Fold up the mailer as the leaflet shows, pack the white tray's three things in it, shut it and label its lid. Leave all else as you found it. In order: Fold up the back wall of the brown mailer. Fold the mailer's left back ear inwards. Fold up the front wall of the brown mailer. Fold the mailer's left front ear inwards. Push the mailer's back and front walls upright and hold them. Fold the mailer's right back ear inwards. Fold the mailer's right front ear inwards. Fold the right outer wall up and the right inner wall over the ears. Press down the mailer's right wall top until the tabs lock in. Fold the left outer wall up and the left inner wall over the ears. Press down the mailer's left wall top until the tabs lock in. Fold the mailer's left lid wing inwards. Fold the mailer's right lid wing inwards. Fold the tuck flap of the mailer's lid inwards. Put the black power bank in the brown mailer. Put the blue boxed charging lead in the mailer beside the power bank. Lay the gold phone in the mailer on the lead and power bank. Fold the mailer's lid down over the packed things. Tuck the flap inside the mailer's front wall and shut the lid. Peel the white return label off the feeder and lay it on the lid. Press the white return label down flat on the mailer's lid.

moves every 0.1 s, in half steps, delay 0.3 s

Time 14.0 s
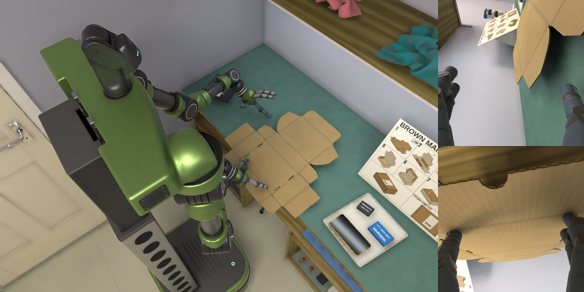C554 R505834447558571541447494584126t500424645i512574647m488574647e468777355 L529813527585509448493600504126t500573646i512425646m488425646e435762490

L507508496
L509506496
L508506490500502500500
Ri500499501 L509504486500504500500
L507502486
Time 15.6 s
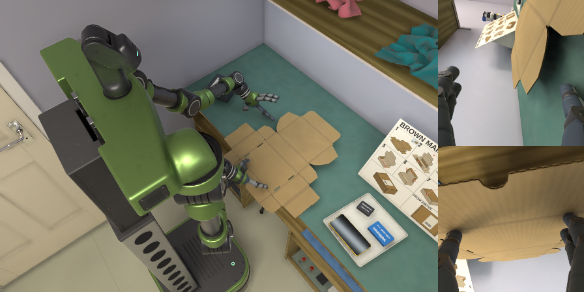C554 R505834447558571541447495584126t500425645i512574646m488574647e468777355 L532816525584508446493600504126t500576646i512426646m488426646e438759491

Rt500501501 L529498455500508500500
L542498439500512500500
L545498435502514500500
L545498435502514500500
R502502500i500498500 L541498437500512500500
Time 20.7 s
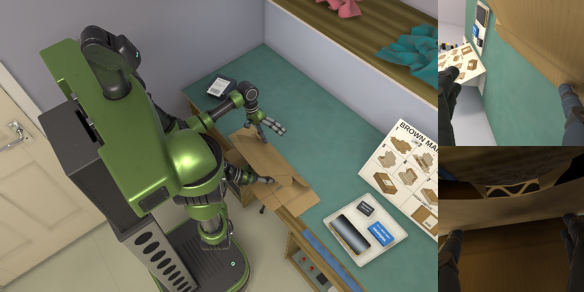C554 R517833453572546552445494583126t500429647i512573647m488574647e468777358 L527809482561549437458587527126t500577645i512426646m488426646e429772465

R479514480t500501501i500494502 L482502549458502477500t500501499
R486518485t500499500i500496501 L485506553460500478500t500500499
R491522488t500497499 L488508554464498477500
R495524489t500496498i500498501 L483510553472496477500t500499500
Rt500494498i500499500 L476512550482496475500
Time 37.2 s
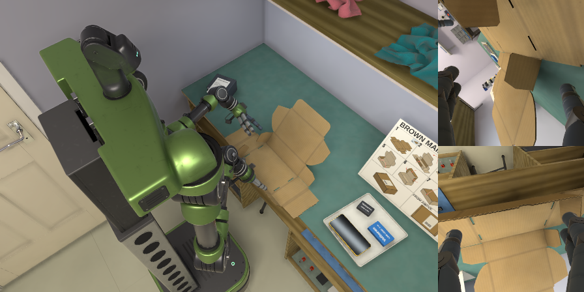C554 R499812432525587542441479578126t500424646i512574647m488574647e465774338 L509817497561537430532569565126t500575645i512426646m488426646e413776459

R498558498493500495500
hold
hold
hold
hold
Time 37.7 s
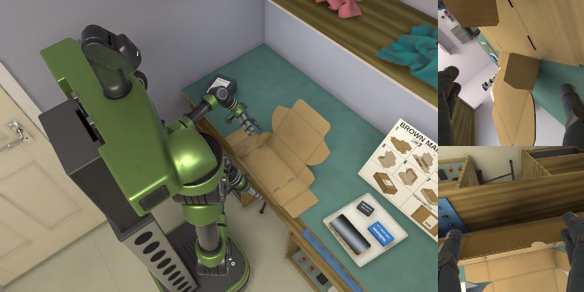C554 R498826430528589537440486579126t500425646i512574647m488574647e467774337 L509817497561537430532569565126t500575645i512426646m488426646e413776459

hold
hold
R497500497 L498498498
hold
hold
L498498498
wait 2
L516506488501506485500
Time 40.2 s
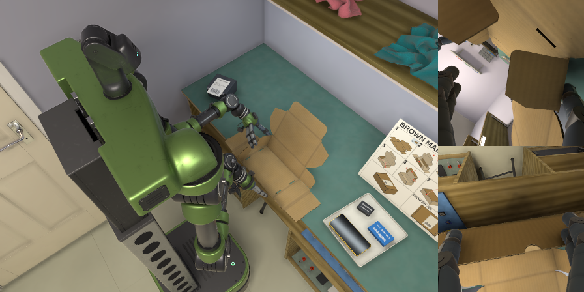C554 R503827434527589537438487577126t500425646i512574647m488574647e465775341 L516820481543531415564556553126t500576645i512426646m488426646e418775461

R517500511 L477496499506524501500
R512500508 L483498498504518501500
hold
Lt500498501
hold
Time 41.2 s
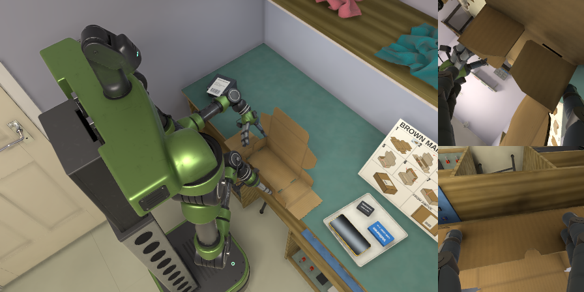C554 R507827436527589537437487576126t500424646i512574647m488574646e465776344 L510819481525536410573554542126t500576645i512426646m488426646e422774465

Rm500499501 L505512485
L501508487
hold
L499502494
Rm500498500
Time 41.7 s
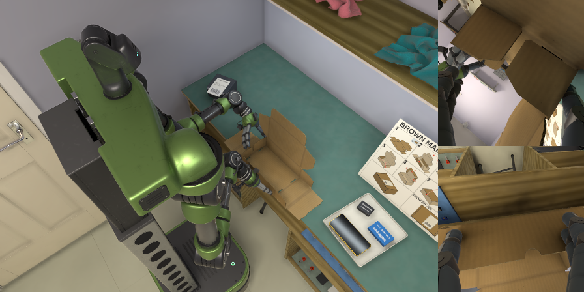C554 R507827436527589538437487576126t500424646i512574647m488575647e465776344 L511822479526536410573554542126t500575646i512426646m488426646e422774464

hold
L497500495502500502500t500502498i500496498m500496498
L489498480511500502500t500512491i500488492m500488492
R500500500 L482496467521502501500t500518487i500485490m500485490
L485498469527502500500t500517487
L491500477527502500500t500511491
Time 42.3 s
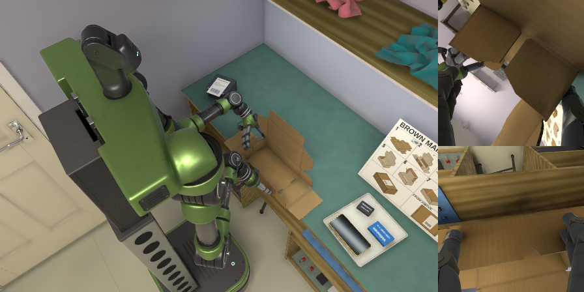C554 R507827436527589537437487576126t500424646i512574647m488574646e465776343 L511822478525537411573554543126t500577645i512424645m488424645e421774463

L495506489526502498500t500506495
L496510491526502496500
L496512491527502494500t500506496
Rm500501500 L496514491529502493500
L496514491529502493500t500504497
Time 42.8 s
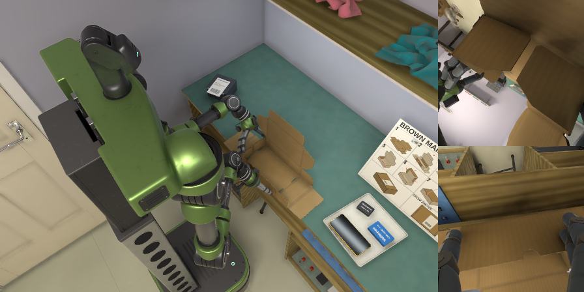C554 R507827436527589537437487576126t500424646i512574647m488573647e465776344 L509823474524554419573544551126t500592634i512410636m488410636e414776456

L496514491529502491500t500502498
L496514493527504492500t500501499
L494514493523502493500t500501500
Rm500501500 L497508495517502494500t500501500
L497504497t500499501
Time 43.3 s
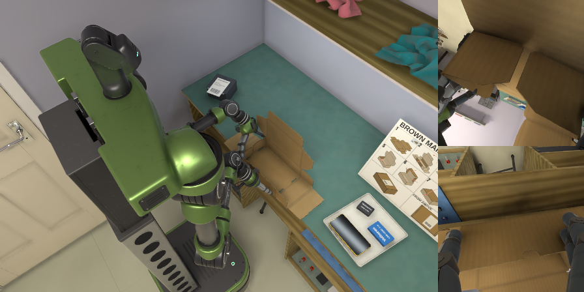C554 R507828436527589537437487576126t500424646i512574647m488573647e465776344 L508827472526569432576529558126t500594632i512410636m488410636e408777451

Lt500496503
L500500498500500500500t500495503
Lt500494504
Rm500501499 Lt500501499i500504503m500504503
Li500512508m500512508
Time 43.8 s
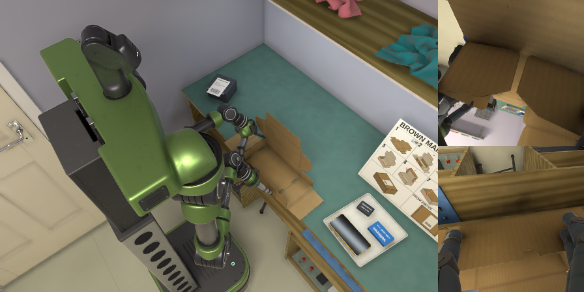C554 R507828436527589537437487576126t500424646i512574647m488574647e465776344 L508828472528574439577521560126t500594633i512410636m488410636e406777450

Lt500497502i500502501m500502501
Lt500493504m500500499
Rm500502500 Lt500493505i500497497m500498498
Lt500492505i500501501m500502501
Lt500494504i500503502m500503502
Lt500495503m500504502
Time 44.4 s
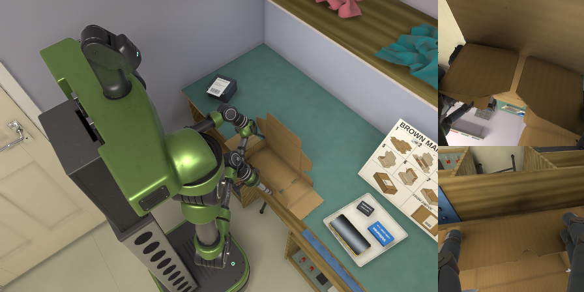C554 R507828436527589537437487576126t500424646i512574647m488574646e465776344 L508828472528574438577521560126t500593633i512413638m488414638e406777450

Rm500501499 Lm500504502
Lt500496503
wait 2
R498500498
R488500492
R480498486
R482498485m500501500 Lm500505503
Rm500499501 Li500503502m500506504
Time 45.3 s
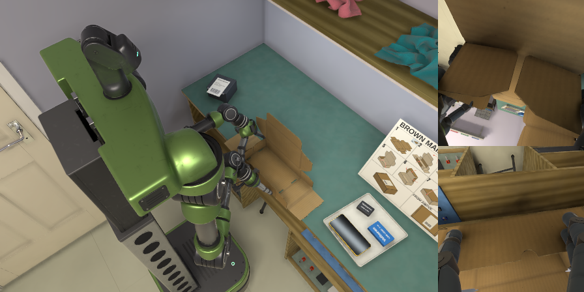C554 R507828436527589537437487576126t500424646i512574647m488574646e465776343 L508828472527574438577521560126t500592634i512414639m488414639e406777450

R495500497 Lt500495503i500504502m500508504
R498500498 Lt500494504i500505503m500509505
Rm500499500 Lt500493504i500506503m500510505
R499492496t500505500i500496500m500496500 L498498500t500492504i500506503m500511505
R503458485507496503500t500512500i500488500m500488500 L495498503t500492504i500506503m500512505
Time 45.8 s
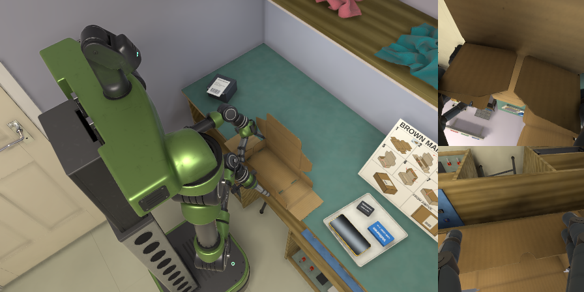C554 R505828434527589537437487577126t500424646i512574647m488574647e465775341 L508828472527574438577521560126t500591635i512415639m488414639e406777450

R510422471513490505500i500488500 L492500508500502500500t500492505i500507503m500514506
R518402463520486508500t500510499i500489499m500490499 L490500510
R529406463525484509500t500510499i500489499m500490499 L490500512502504500500
R552436466529482510500t500511500i500489500m500489500 L490500512
R575466469531480509500t500511500i500487500m500488500 L489500513
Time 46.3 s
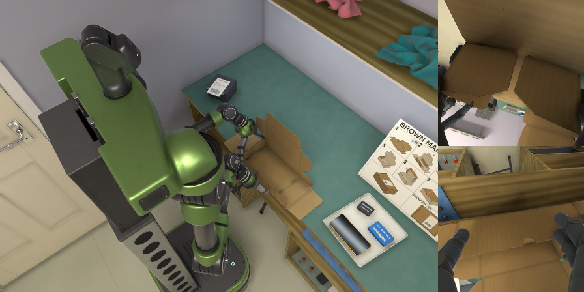C554 R506817430523587544434480573106t500437646i512560647m488561647e462774335 L507828473527574438578522559126t500591635i512417640m488415640e407777450

R589494476533480511500t500512500i500487500m500488500 L489500513500502500500
R595508485537478510500t500511500i500489500m500488500 L489500513500504498500
R601522492537476510500t500510500i500495500m500495500 Lt500491505i500504502m500514506
R606530497539474510500t500505500i500496500m500495500
R610532496541472509500t500501500i500498500m500499500 L498500500500500500500
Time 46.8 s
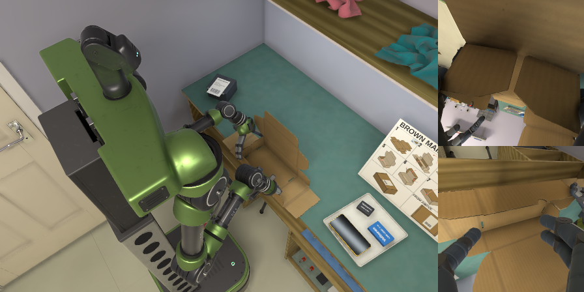C554 R521810425506575565427459554071t500455646i512542646m488544647e447772335 L505828476526574438579522558126t500591635i512417640m488415640e407777450

R609530494543472511500t500505500i500494500m500494500 Lm500515506
R605526493546468512500t500502500i500499500m500499500
R601520494546468512500t500507499i500495500m500495500
R594518508537474510500t500499500i500502500m500500499 Lt500492504m500516507
R583518522524484505500t500498500i500502500m500501500
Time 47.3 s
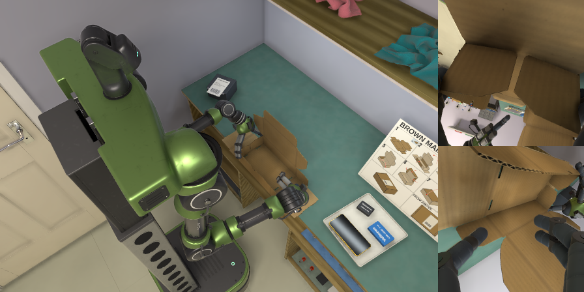C554 R544816425484551585424439522058t500462646i512536646m488538647e458776355 L505828477525574437579522557126t500590635i512417640m488415640e407777451

R554514523511492502500m500501500
Rm500501500
R503500505500500500500
Lt500493504i500504502m500517507
hold
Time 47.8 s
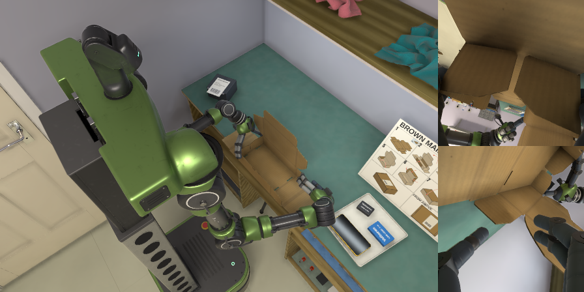C554 R560819428470534589425434500059t500461646i512538646m488538647e479776361 L505828476525574437579522557126t500590635i512417640m488415640e407777450

hold
hold
R487502517520484508500
R476502532536472516500
R466504524532476524500
R461502507512492526500
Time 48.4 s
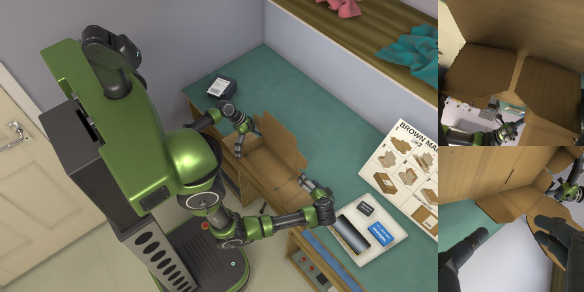C554 R560819429470534589425433500060t500461646i512538646m488538646e480776361 L505828476525574437579522557126t500591635i512417640m488416640e407777451

R449504491490508527500
R440502487475518526500
R434502496466522524500
R433502511464520522500
R435502529464516520500
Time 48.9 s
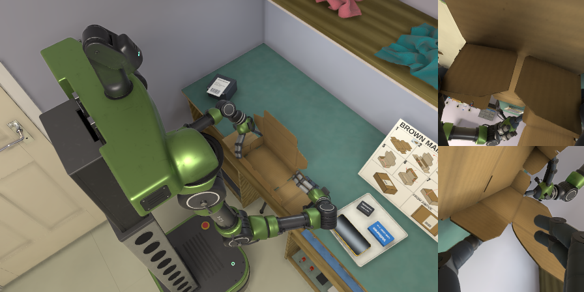C554 R551820431459517590439422486060t500461646i512538646m488538646e480776361 L505828477525574437579522557126t500591635i512417640m488416640e407777451

R442502544465512518500 Li500503502
R452504558471510517500
R463502566476508513500
R476504567486506509500
R492500563
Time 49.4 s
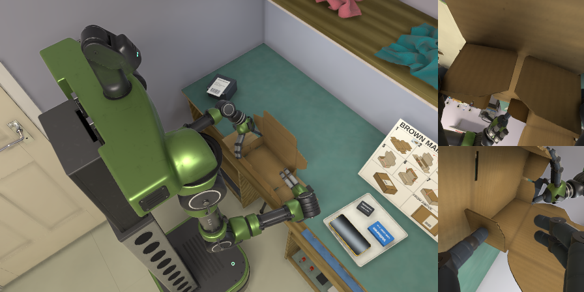C554 R538821436467535588452414516061t500460645i512538646m488538646e468777358 L504828476525574437579522557126t500591635i512417640m488416640e407777451

R504500556498500502500t500501500
R510498547t500501500
R509498531
R504498509t500501500
R497498468502500500500t500501500
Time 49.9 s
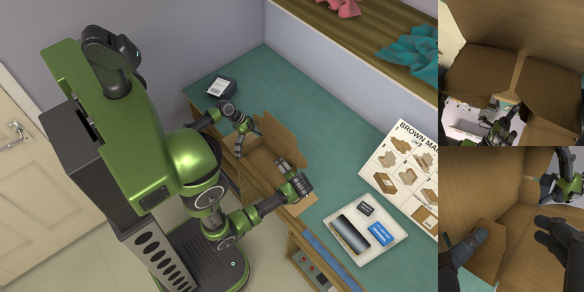C554 R535822450468541585457413525060t500460646i512538646m488538646e473777362 L505828477525574437579522557126t500591635i512417640m488416640e407777451

R496496429505498497500
R511496403516496490500
R530494395527492484500
R530494389533490482500
R521492383531492485500t500499500 Li500502501
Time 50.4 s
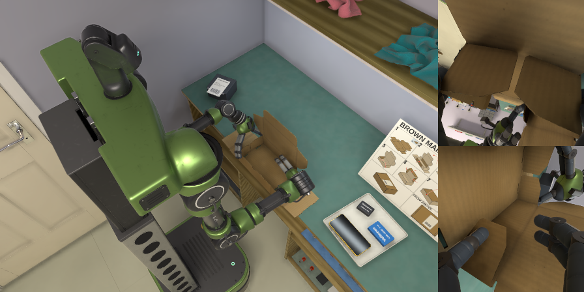C554 R536822445467539586456413523059t500461646i512538646m488538646e470777359 L505828477525574437579522557126t500591634i512417640m488416640e407777450

R500492381528494490500
R487490386521496495500
R479488406513500505500
R476490430503502516500
R475490450494506530500
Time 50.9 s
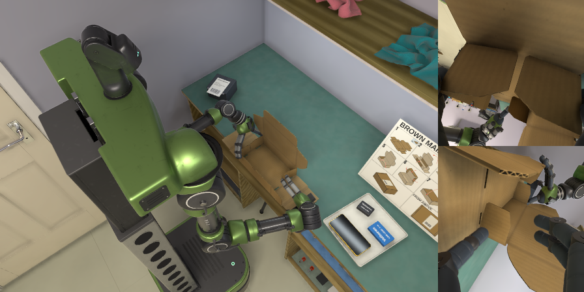C554 R540820420466523591447415501060t500461646i512538646m488538646e465777358 L505828477525574437579522557126t500591634i512417640m488416640e407777450

R473490463487508542500
R473490471484508547500
R475492479484508547500
R475494481483508545500
R476494485483508545500
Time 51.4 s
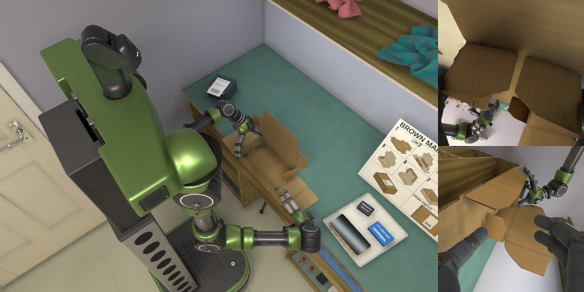C554 R535818407466518592463407504060t500461646i512538646m488538646e463777358 L505828477525574437579522557126t500591634i512417640m488416640e407777451

R475496489485508542500
R473498500486506538500
R466498522490504527500
R466500542494500512500
R483504551502494491500
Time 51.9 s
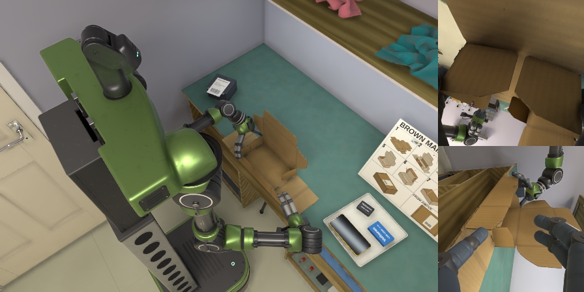C554 R530816403466517593497402517060t500461646i512538646m488538646e463777358 L505828477525574437579522557126t500591634i512417640m488416640e407777451

R505508548509488475500
R522510544513484464500
R528512545515480458500
R522512552515480456500
R511512559513480456500
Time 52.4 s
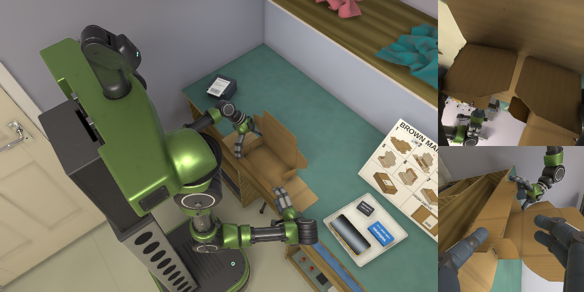C554 R527817412463518591496402518060t500461646i512538646m488538646e462777358 L505828477525574437579522557126t500591634i512417640m488416640e407777451

R494510563512482460500
R479510564511482467500
R462508558508484474500
R450508550507488478500
R439506540505492487500 L499500496
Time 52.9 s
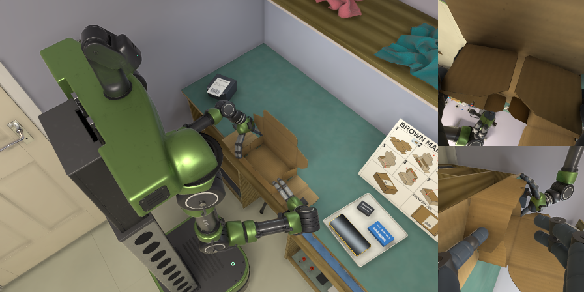C554 R529820424455522587464407505060t500461645i512538646m488538646e465777357 L505828477525574437579522558126t500591634i512417640m488416640e407777450

R440504526
R445500510
R451500503t500501500 Li500501500
R465498500
R487498497
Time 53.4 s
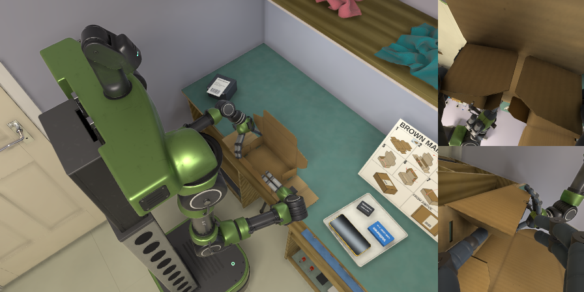C554 R519822434452524584453412498061t500460645i512538646m488538646e458776354 L505828477525574437579522557126t500592634i512417640m488417640e407777451

R525498492
R558498485498502502500
R575494467496506511500t500501500
R574492447494512520500
R561492427494516528500
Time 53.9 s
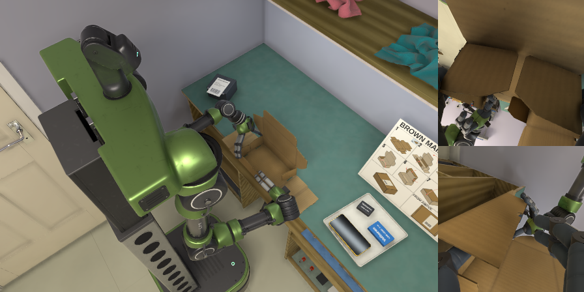C554 R516822433452524584453412498060t500461645i512538646m488538646e458776354 L504828477525574437579522557126t500591634i512417640m488417640e407777451

R548492411495518534500
R532500396499516539500
R522506387503514542500
R514510380506512544500
R511510385507510541500
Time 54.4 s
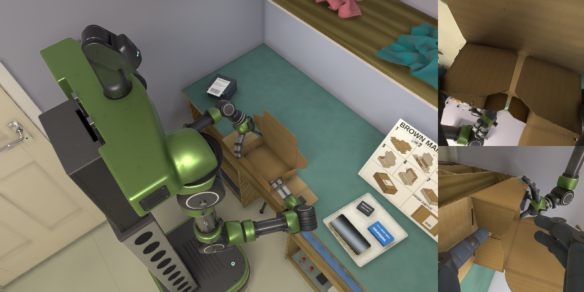C554 R530820419457519588470405505060t500461646i512538646m488538646e466777358 L505828477525574437579522557126t500591634i512416640m488416640e407777451

R504508419504506528500
hold
R497500488501500504500
hold
R498498500500500500500
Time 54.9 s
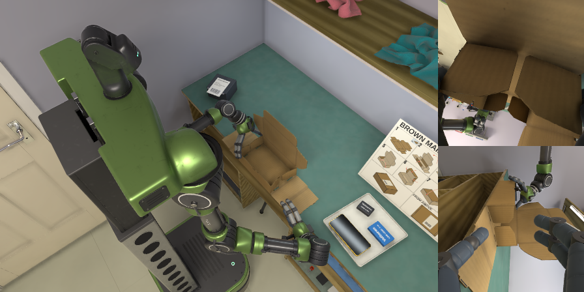C554 R534822397461504592498400503060t500461646i512538646m488538646e473777357 L505828477525574437579522557126t500591634i512416640m488416640e407777451

R500504500
R501526496502500502500
R502548491
R506556492504500501500
R512550497504500501500
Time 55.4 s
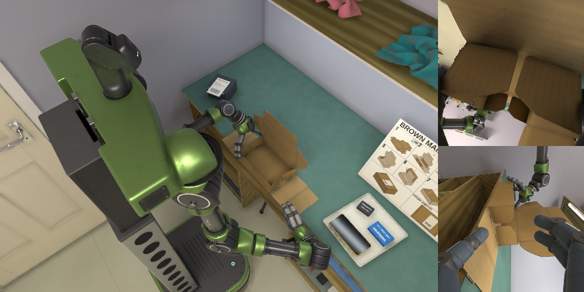C554 R534823396461503592499400503060t500461646i512538646m488538646e474776357 L505828477525574437579522557126t500591634i512416640m488416640e407777451

R523530509
R529508518
R530482522
R521460520
R511434520500498500500
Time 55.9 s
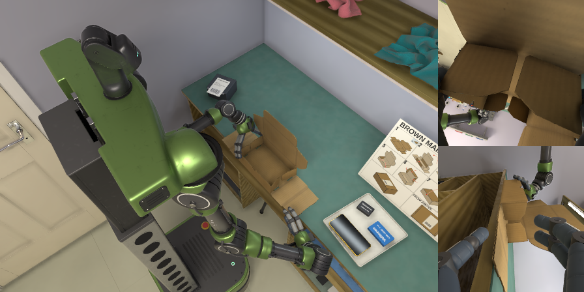C554 R537832396461499592500400499060t500461646i512538646m488538646e483775356 L505828477525574437579522557126t500591634i512416640m488416640e407777451

R497416523
R484408530500498500500t500499500
R474408541
R465418553
R461430562t500501500
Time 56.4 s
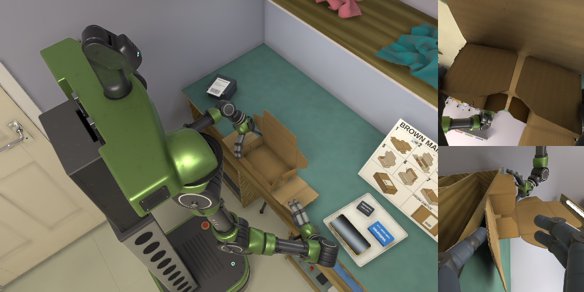C554 R540821401460500592500400500060t500461645i512538646m488538646e479776357 L505828477525574437579522557126t500591634i512416640m488416640e407777451

R456448569504498501500
R455464572507498503500
R462488560513496505500
R475510545518494508500t500501500
R492536528516496507500
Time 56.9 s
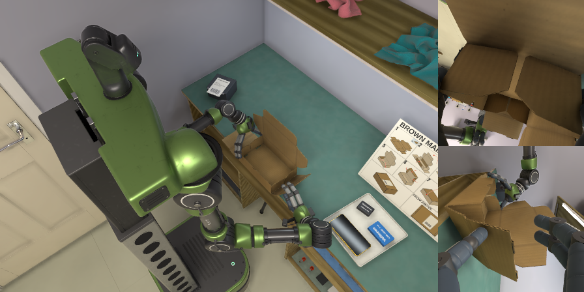C554 R533805414459500591500400500061t500460645i512538646m488538646e469777358 L505828477525574437579522557126t500591634i512416640m488417640e407777451

R505552521509498504500
R509554514
R509548512496500499500
R503532512486500491500t500495501
R499518513474498485500t500493501
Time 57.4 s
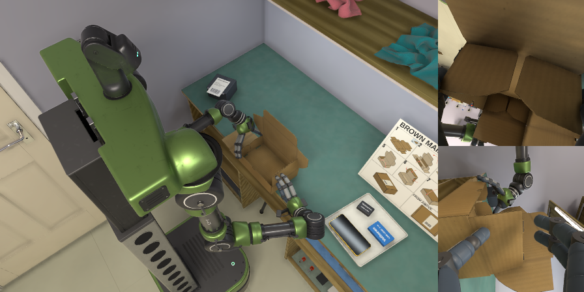C554 R530810422457490590504401491056t500465645i512538646m488538646e472777359 L505828477525574437579522557126t500591634i512416640m488416640e407777451

R493504514465498481500t500494501
R489494513459498481500
R489492513459498481500t500496500
R489492513459498481500t500498500
R490492512461498480500t500501500
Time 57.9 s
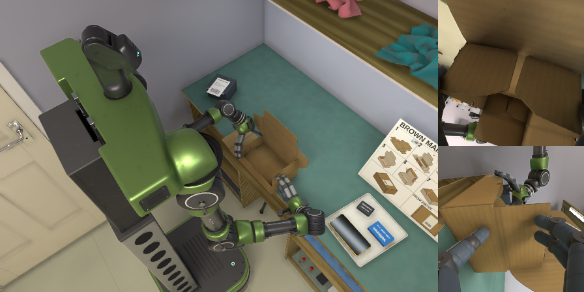C554 R530816425456507589496400506061t500460646i512538646m488538646e471777359 L505828477525574437579522557126t500591634i512416640m488416640e407777451

R489494513463498480500t500503499
R489496513463496480500
R489498513460496478500t500502500
R489500513460496478500
R489502513462498478500i500501501
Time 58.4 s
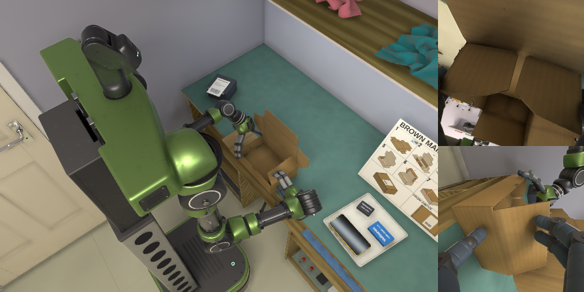C554 R528815427458540582482408535061t500460645i512538646m488538646e467777358 L505828477525574437579522557126t500591634i512416640m488416640e407777451

R489508513462498478500
R490514512462496478500
R492524512467494483500
R494532510474494485500
R495526505484496491500
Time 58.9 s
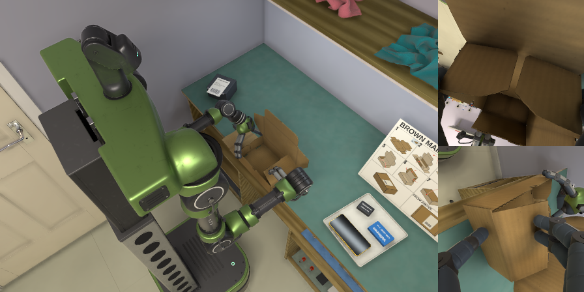C554 R526817429465567565467426559059t500461646i512537647m488538646e468777358 L505828477525574437579522557126t500591634i512416640m488416640e407777451

hold
hold
R498502500
hold
Ri500498500m500499501
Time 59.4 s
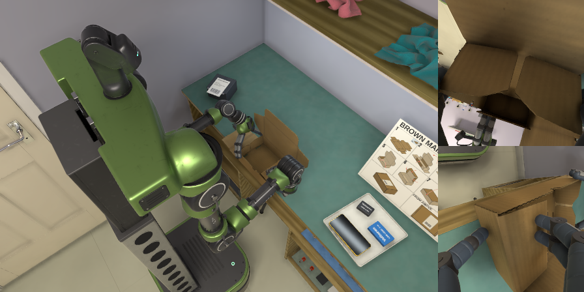C554 R525822431468579553460438568061t500461646i512539647m488539646e469777359 L505828477525574437579522557126t500591634i512416640m488416640e407777451

hold
R498502500495500495500t500505500i500500499m500500501
R498504502484502483500m500500499
R499506506474502475500t500505500m500500499
R500508508469502470500t500505500
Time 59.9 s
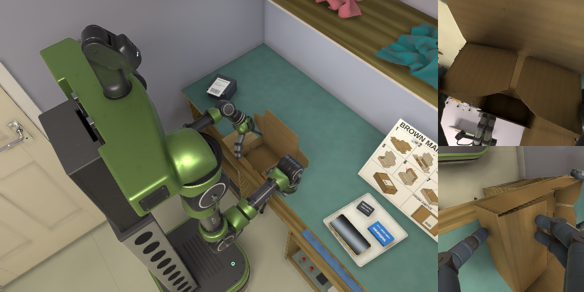C554 R525822431469579553460438568060t500461646i512539647m488539647e469777359 L505828477525574437579522557126t500591634i512416640m488416640e407777451

R500510508467504464500t500505500m500500501
R497516507465504455500t500505500i500500501
R497520507466504450500t500505500
R499520504470500449500t500505498i500494500m500495499
R500518500475500454500t500504499
